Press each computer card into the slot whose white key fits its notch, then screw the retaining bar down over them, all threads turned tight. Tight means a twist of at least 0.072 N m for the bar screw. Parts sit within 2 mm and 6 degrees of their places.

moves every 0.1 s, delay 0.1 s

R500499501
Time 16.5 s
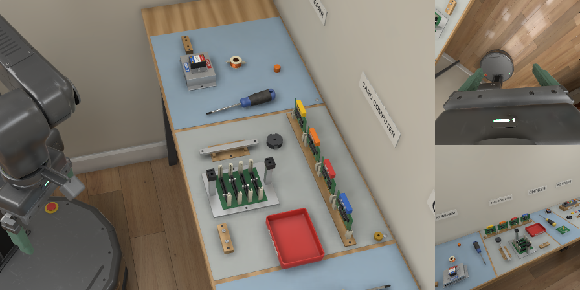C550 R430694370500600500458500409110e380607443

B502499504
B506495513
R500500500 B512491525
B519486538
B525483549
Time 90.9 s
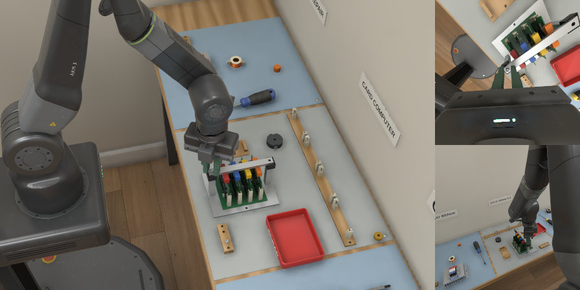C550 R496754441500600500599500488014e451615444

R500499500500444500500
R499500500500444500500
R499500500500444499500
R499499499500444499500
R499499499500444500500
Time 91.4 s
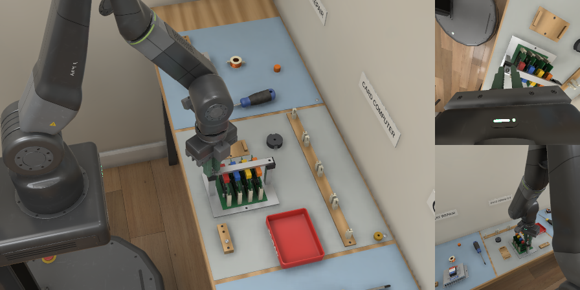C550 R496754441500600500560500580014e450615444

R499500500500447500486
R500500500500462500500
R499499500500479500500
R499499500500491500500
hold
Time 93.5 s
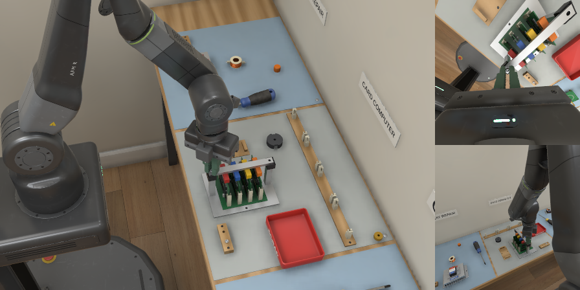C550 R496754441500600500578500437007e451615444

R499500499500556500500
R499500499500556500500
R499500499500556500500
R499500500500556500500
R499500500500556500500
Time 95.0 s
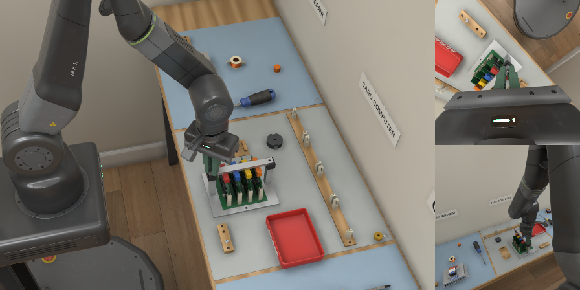C550 R496754441500600500422500563007e451615444

R499500500500538500507
R499500500500521500500
R499500500500509500500
hold
hold
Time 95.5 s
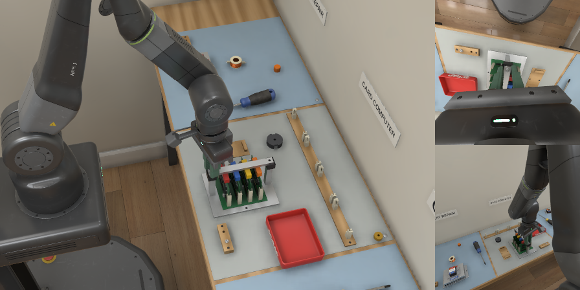C550 R496754441500600500452500588014e451615444

hold
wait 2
R500499500500483500500
R500499500500464500500
R499499499500453499500
R499499499500447499500
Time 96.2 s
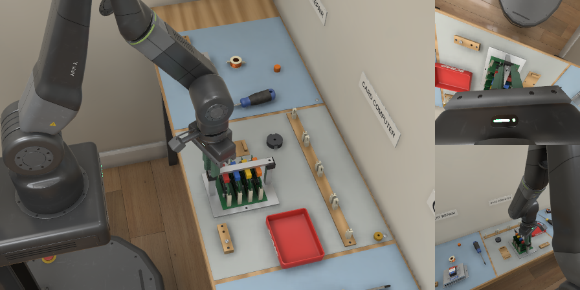C550 R496754441500600500425500566014e451615444

R499499500500445500500
R499500500500444500500
R499500500500444500500
R499499500500444500500
R500499500500444500500
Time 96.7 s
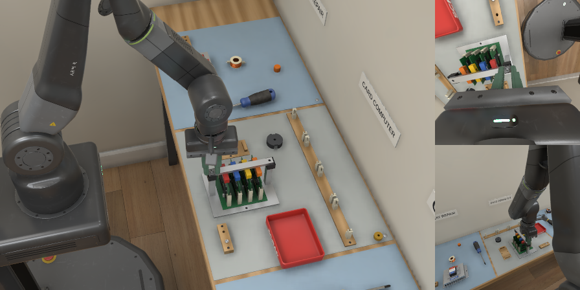C550 R496754440500600500405500470014e450615444

R500500500500444500500
R499500500499444500500
R499500500499444500500
R499499500500444500500
R499500499500444500500
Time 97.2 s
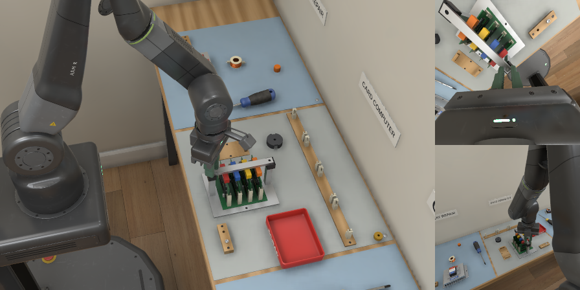C550 R496754441500600500479500402014e451615444

R499500499500444500500
R499500500500444500500
R500499500500444500500
R499499500500444500500
R499500500500444500500
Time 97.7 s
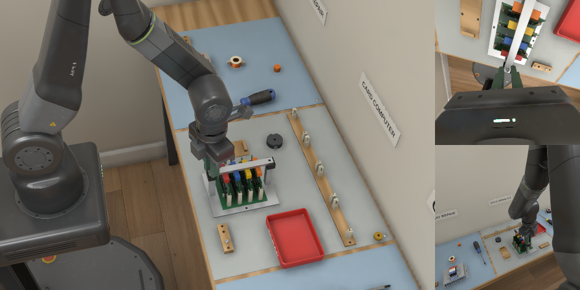C550 R496754440500600500574500433014e451615444

R499500500500445500500
R500500500499445500500
R500500500499444500500
R499500500500444500500
R499500499500444500500
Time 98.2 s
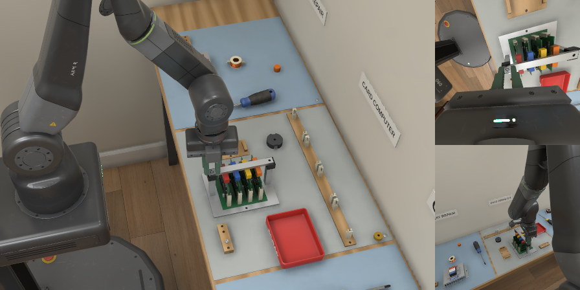C550 R496754441500600499595500530014e451615444

R499500499500444500500
R499500500500444500500
R499500500500444500500
R499500500500447500486
R499500500500462500500
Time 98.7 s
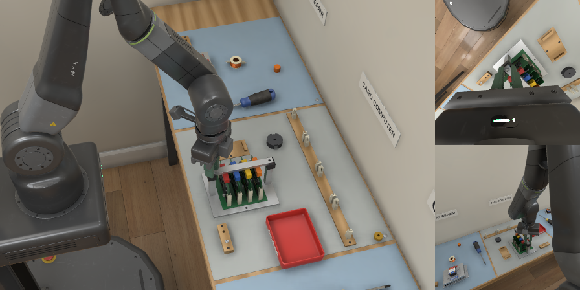C550 R496754440500600500523500597014e451615444

R499500500500478500500
R499500500500491500500
hold
R499500500500500500500
hold
hold
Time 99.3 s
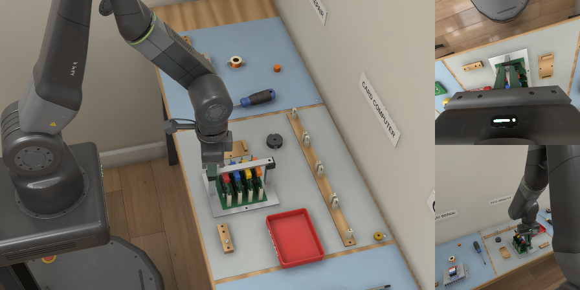C550 R496754441500600500494500600008e451615444

hold
R499501500500516500500
R499501500500534500500
R499501500500547500500
R499501500500553500500
R499501499500556500500
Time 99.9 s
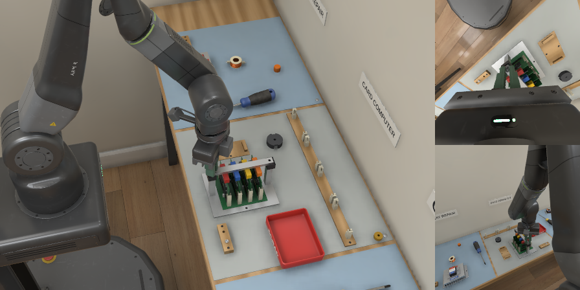C550 R496754441500600500553500585008e451615444

R499501499500557500500
R499501499500557500500
R499501499500557500500
R499501499500556500500
R499501499500556500500
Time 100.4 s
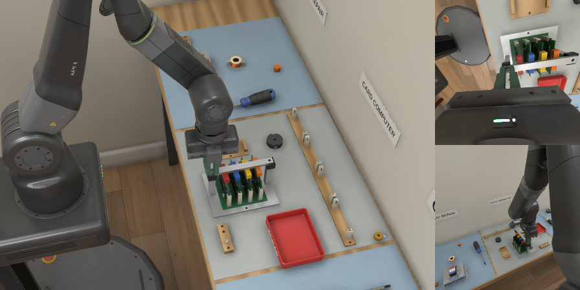C550 R496754441500600500600500496008e451615444

R499501499500557500500
R499501499500557500500
R499501499500556500500
R499501499500556500500
R499501499500556500500
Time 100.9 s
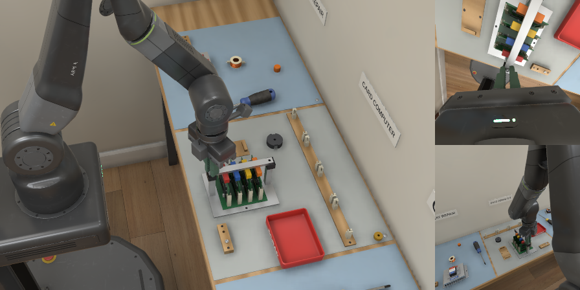C550 R496754441500600500547500412008e451615444

R499501499500556500500
R499500500500557500500
R499500500500557500500
R499500500500556500500
R499500499500556500500
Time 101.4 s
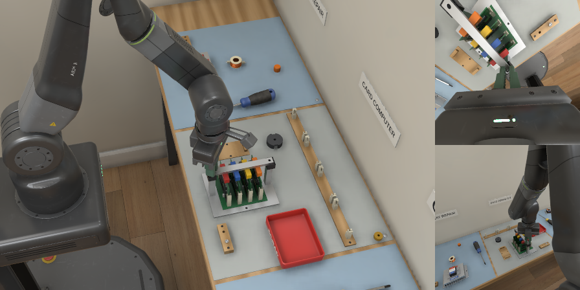C550 R496754441500600500447500415008e451615444

R499500499500557500500
R499500499500557500500
R499500499500556500500
R499500499500556500500
R499500500500556500500
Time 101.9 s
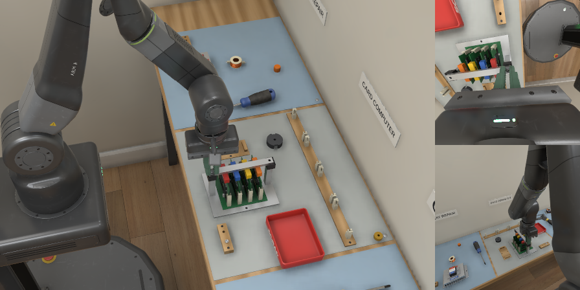C550 R496754440500600500400500503008e451615444

R499500500500556500500
R499499500500556500500
R499499500500554500510
R499499500500539500507
R499499500500522500500
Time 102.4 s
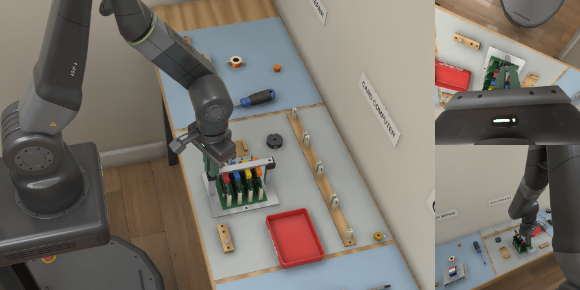C550 R496754441500600500444500583018e451615444

R500499500500509500500
hold
hold
R499500499500500499500
hold
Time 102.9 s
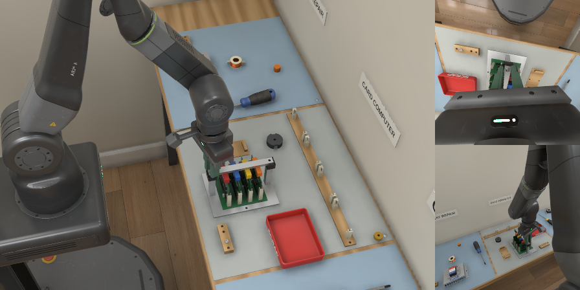C550 R496754440500600500451500587015e451615444

hold
hold
R500492499
R500485497500499500500
R500486494500493500500
R501492491500484500505
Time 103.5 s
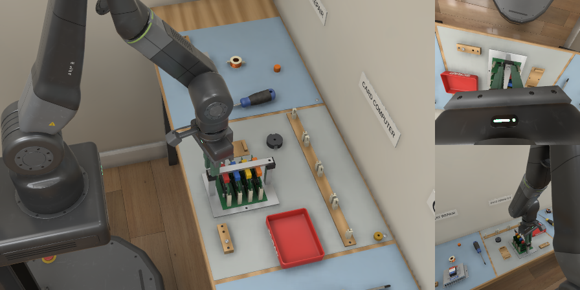C550 R496751440500600500449500586015e447613442

R503496487500471500500
R504498482500460500500
R505500477499452500500
R506500474499449500500
R506500473500448500500
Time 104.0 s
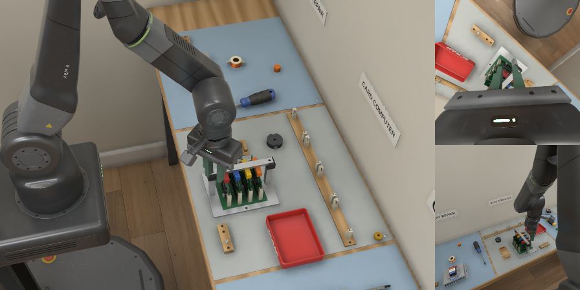C550 R499749430500600500407500536020e449613438

R506499473500447500500
R506499473500447500500
R505500474499447500500
R505502476499447500500
R504503479500447500500
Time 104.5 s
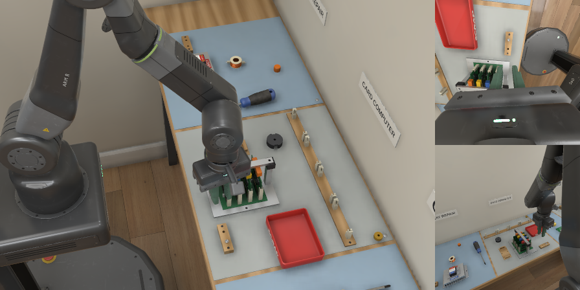C550 R502749416500600500418500442020e452615431

R503506483500449500500
R503509486499450500500
R503514488499449500500
R502519490500448500500
R500523494500447500500
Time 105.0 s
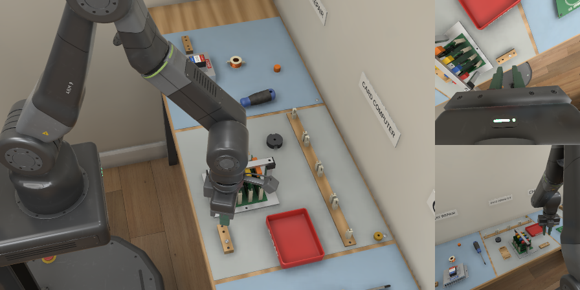C550 R504755407500600500501500400020e460619427

R500525497500448500500
R499524499500452500500
R499521500500458499500
R499517501500472499500
R499512501499487500500
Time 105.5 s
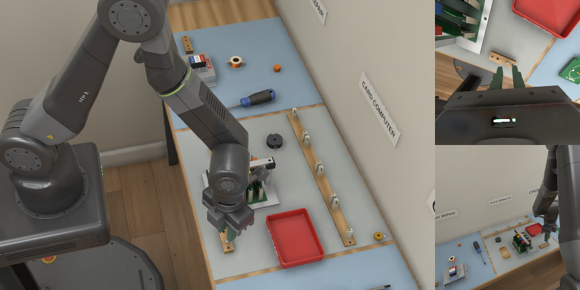C550 R504768406500600500576500435020e470626425

R499506500
hold
R499499500
hold
hold
R500503501
